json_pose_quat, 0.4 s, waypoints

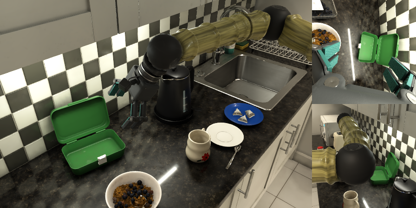R 790 -451 278, 51 -13 -85, 36 -87 35, 112. Camera 724 210 751, -4 -82 -56, -100 5 0
{"arm": {"position": [0.790, -0.451, 0.278], "rotation": [0.128, 0.935, 0.224, 0.244], "gripper": 0.112}}

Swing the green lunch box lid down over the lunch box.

{"arm": {"position": [0.796, -0.462, 0.260], "rotation": [0.153, 0.939, 0.221, 0.214]}}
